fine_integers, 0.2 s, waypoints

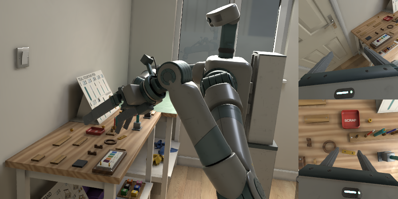R 526 -167 832, 33 -8 -94, -23 -97 0, 76. L 391 521 1088, 76 -26 -59, -43 -89 -15, 128. Base. Camera 113 1365 1349, 18 -96 -22, -98 -19 7
52649,-16688,83171,30350,-3592,5352,7648,39140,52142,108765,26570,-7120,13839,12800,0,0,0

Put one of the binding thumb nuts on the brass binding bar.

52726,-17080,82371,30227,-3793,5346,7648,39162,52170,108737,26576,-7128,13850,12800,65,-39,11
